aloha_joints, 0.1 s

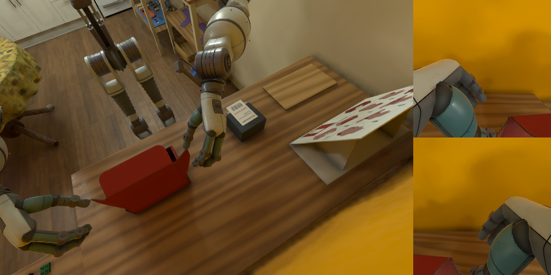R joints 24 41 -12 103 63 -49 32, 703 -251 220, 15 69 -71, 99 -9 12, 52, tips 21 22 153, 30 94 155, 5 94 155. L joints 45 47 -51 107 43 -36 68, 701 75 223, 12 -70 -71, -99 -4 -13, 51, tips 22 -23 153, 30 -93 155, 6 -94 155. Torso joints 561. Base. Camera 952 35 688, -49 18 -85, 50 86 -11
[0.792, 0.817, -0.887, 1.876, 0.753, -0.621, 1.191, 0.43, 0.022, -0.023, 0.153, 0.030, -0.093, 0.155, 0.006, -0.094, 0.155, 0.411, 0.712, -0.207, 1.801, 1.106, -0.853, 0.554, 0.43, 0.021, 0.022, 0.153, 0.030, 0.094, 0.155, 0.005, 0.094, 0.155, 0.561, 0.000, 0.000, 0.000]

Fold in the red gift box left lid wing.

[0.934, 0.850, -1.048, 1.764, 1.158, -0.467, 0.810, 0.43, 0.021, -0.023, 0.153, 0.030, -0.094, 0.155, 0.006, -0.094, 0.155, 0.481, 0.716, -0.248, 1.680, 1.364, -0.879, 0.259, 0.43, 0.022, 0.021, 0.153, 0.030, 0.094, 0.155, 0.006, 0.095, 0.154, 0.561, 0.000, 0.000, 0.000]
